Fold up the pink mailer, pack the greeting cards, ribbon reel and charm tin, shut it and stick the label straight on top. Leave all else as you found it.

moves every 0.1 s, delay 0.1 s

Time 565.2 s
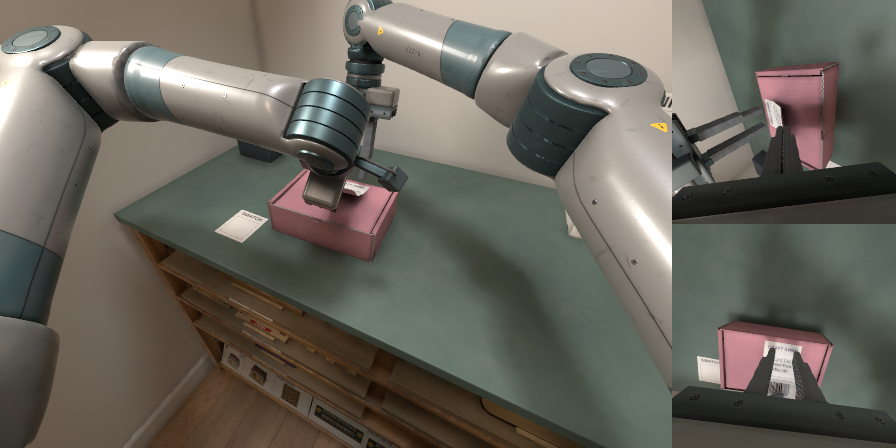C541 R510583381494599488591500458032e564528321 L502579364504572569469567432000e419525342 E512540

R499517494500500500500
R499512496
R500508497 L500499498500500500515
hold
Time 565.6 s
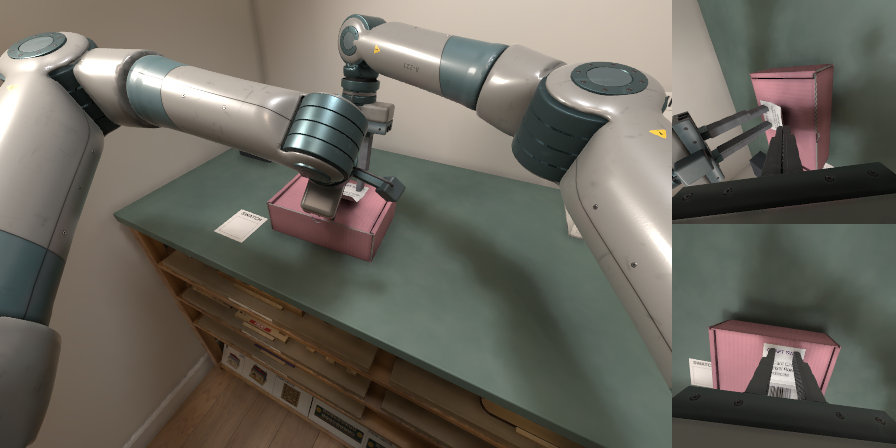C541 R509587380494599488591500458032e566529322 L501580363504572570469567432005e419525342 E512540

hold
R500506499
L500495495500500500507e502494498
L500486487e502476493
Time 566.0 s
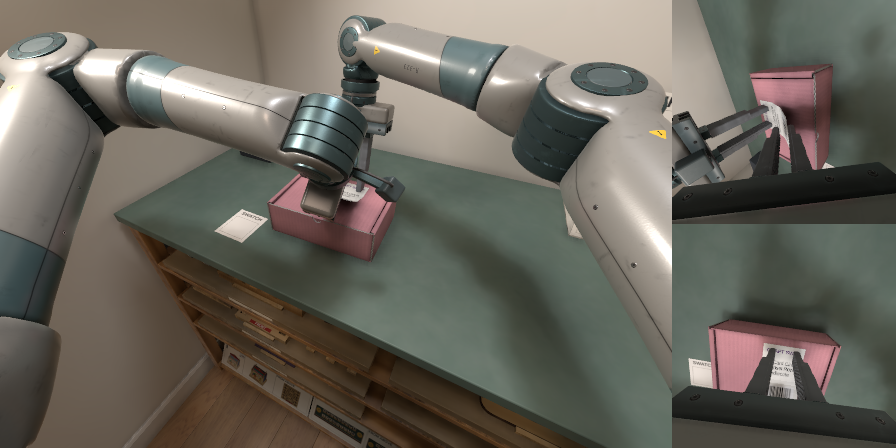C540 R509587380495599488591500458032e566529322 L501579363504572569469567432022e419525342 E512540

L499474478e503462487
L497464472e502459484
L489462475
L475468487
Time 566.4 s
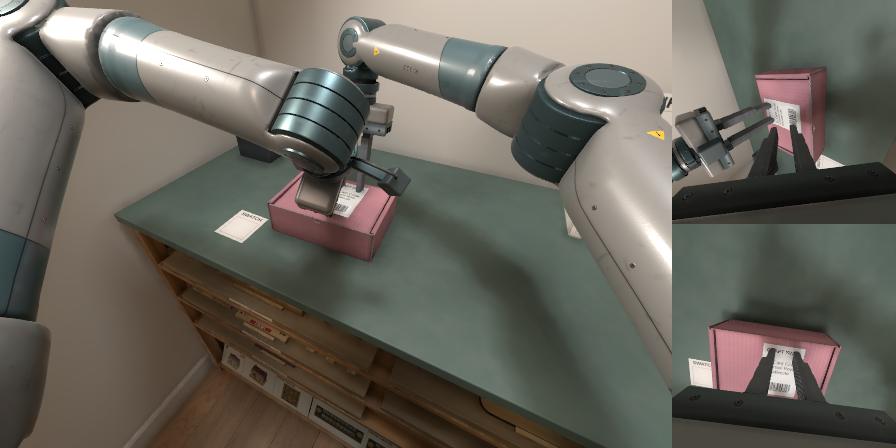C540 R509587381494599488591500458032e566529322 L500570355504572570469567433022e419513338 E512540

R499502496503500498500 L461477500
R496496490510500495500 L453486511
R493494483512500494500 L450492516
R491497479509500496500 L449494517
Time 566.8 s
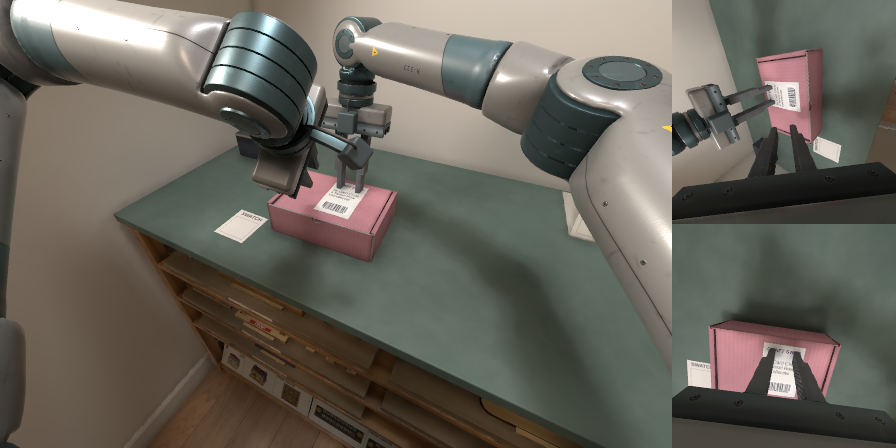C541 R508587378499600496591499458032e570526320 L486564357504572569469567432022e401513331 E512540

R494502482 L449495517
R497508489 L449496518
R498505492 L458497516e455517475
R496495488 L475498509e474509484
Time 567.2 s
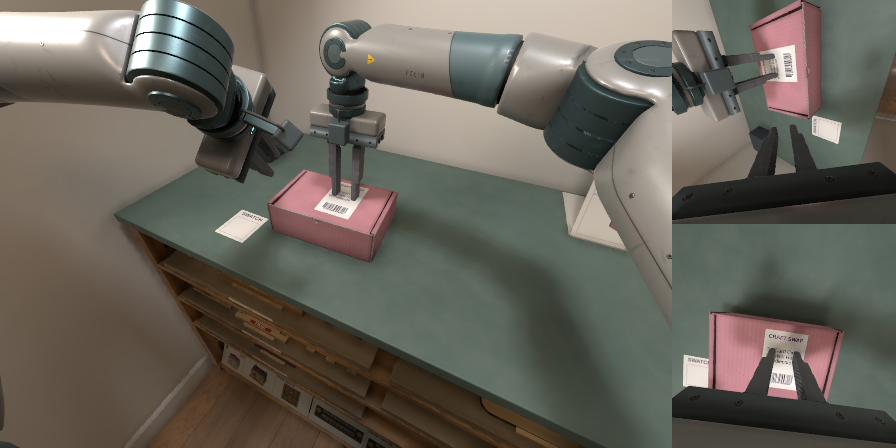C541 R506588374500600501591500458032e573524320 L469563363504572569469567432022e382521322 E512540

R493493482 L490498503e491503493
R493496480
R495503483
R497509489
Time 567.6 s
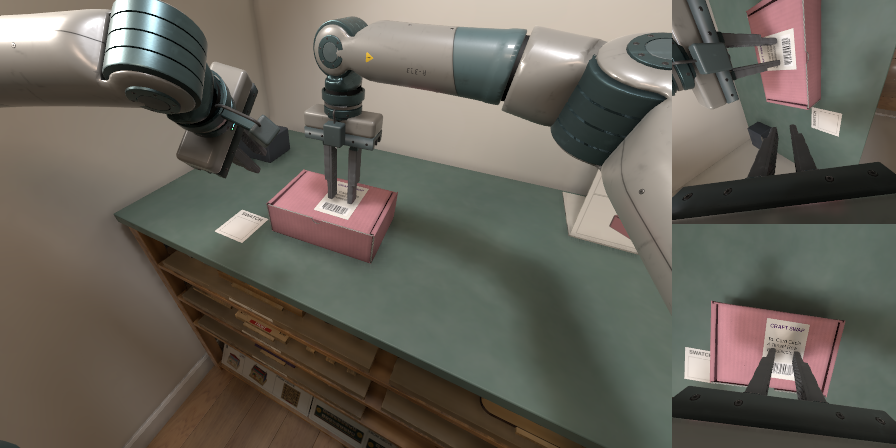C541 R504587368500600500591500458032e574523320 L466562364504572569469567432022e379521320 E512540

R497505492
R495495488
R492493483
R492496480
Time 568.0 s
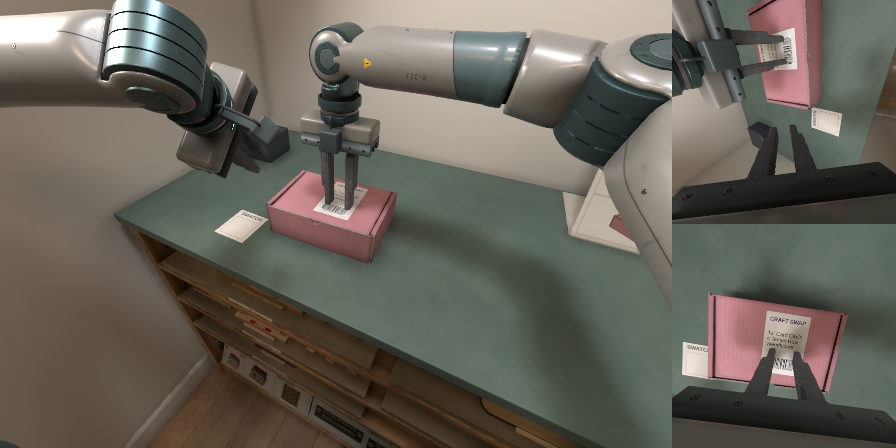C541 R502587365500600500591500458032e574522319 L466562364504572569469567432022e379521320 E512540

R494502483
R497508489
R499508495
R500506498
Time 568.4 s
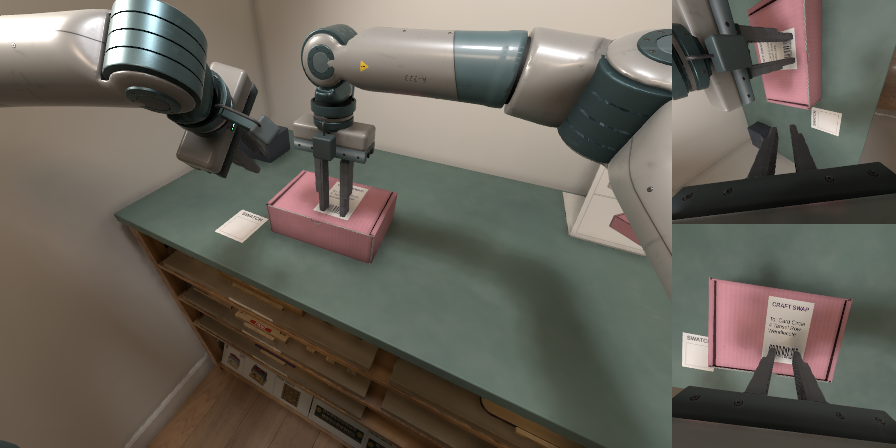C540 R500588361500600501591500458032e575522319 L466562365504572570469567432022e379521320 E512540

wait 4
L501499500
hold
hold
hold
R502488498
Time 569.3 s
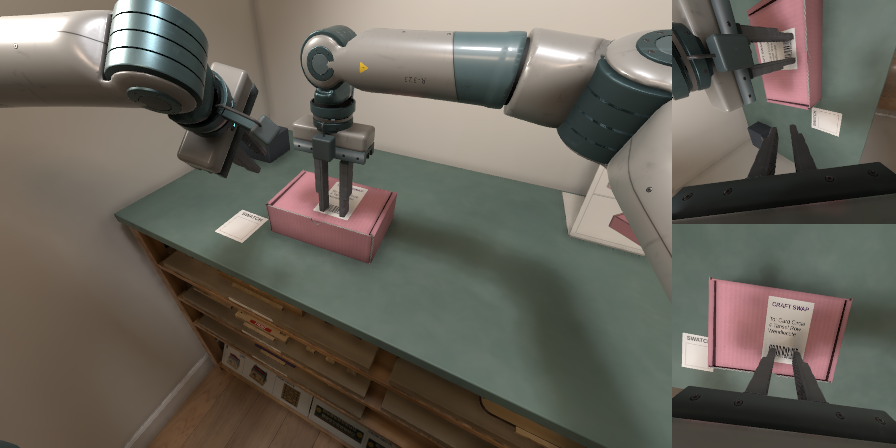C540 R500588361500600501591500458032e575522320 L466562365504572569469567432022e379521321 E512540

R506471497
R515459496
R526457494e519477488
R536463492
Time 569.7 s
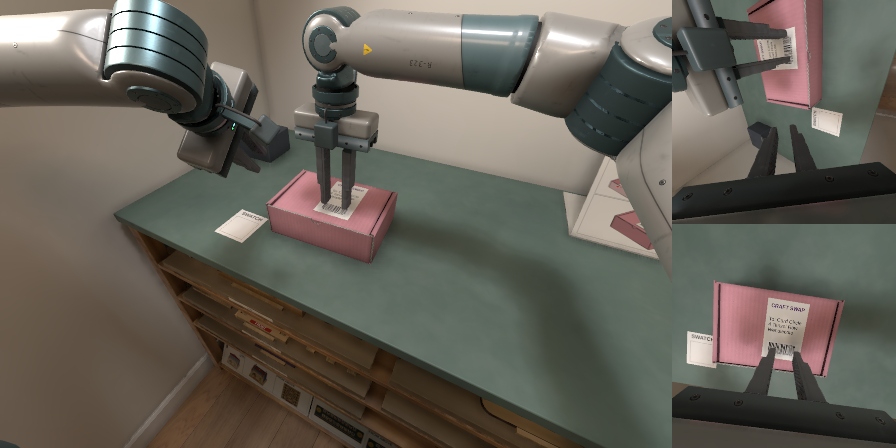C541 R503579360500600500591500458032e578517317 L466562365504572569469567432022e380521320 E512540

R542469491
R545473491
R543475491 L500500499
R530482493
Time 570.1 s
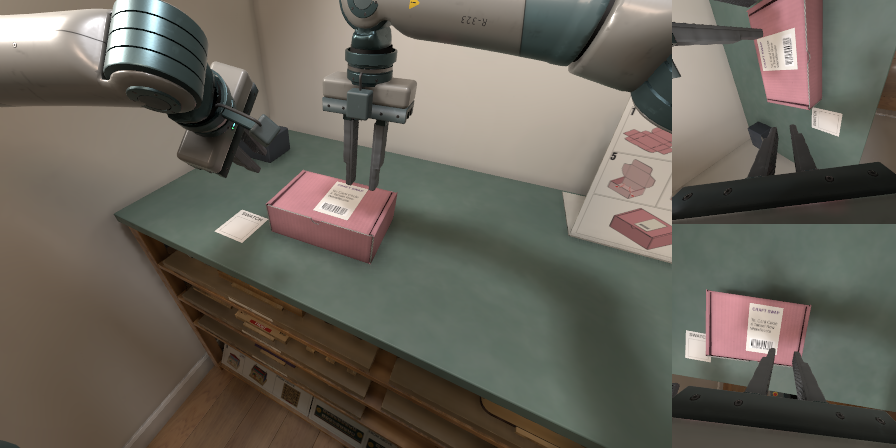C541 R517569358500600500591500458032e590512312 L466562365504572569469567432022e379521320 E512540

R516490495
hold
R501499499500500500500
R501499499
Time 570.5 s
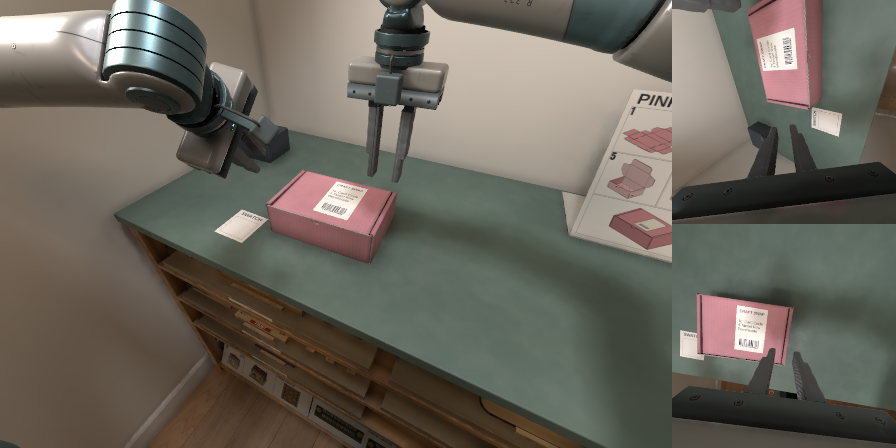C541 R522566357500600500591500458032e593511310 L466562365504572569469567432022e379521320 E512540

hold
hold
hold
hold
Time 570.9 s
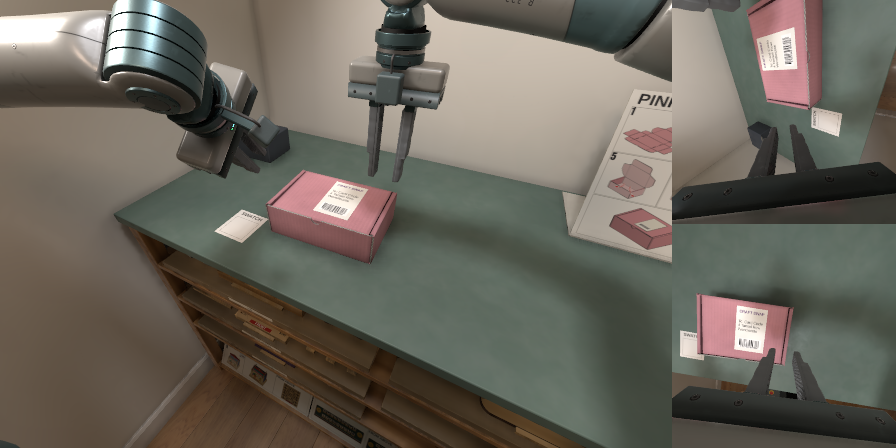C541 R522566357500600500591500458032e593511310 L466562365504572569469567432022e379521320 E512540

hold
hold
hold
hold
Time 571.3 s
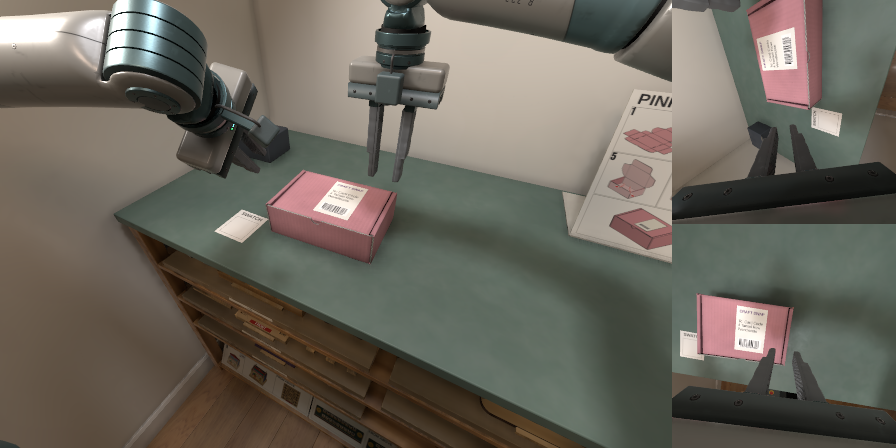C541 R522566357500600500591500458032e593511310 L466562365504572569469567432022e379521320 E512540

hold
hold
hold
hold
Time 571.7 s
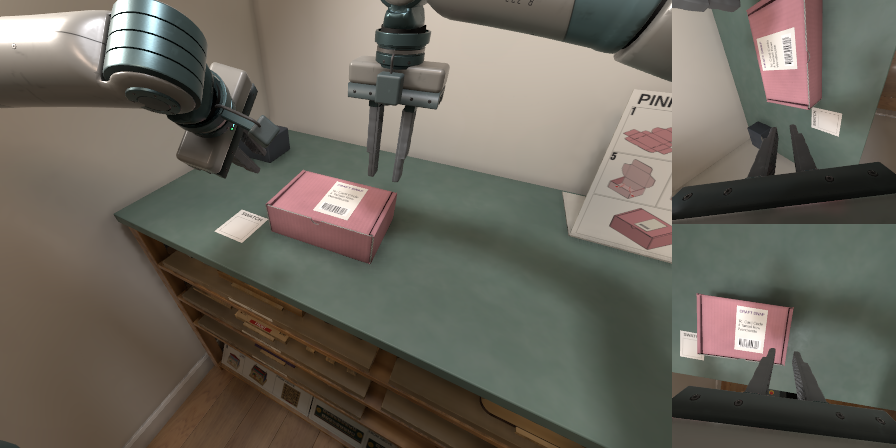C541 R522566357500600500591500458032e593511310 L466562365504572569469567432022e379521320 E512540

done
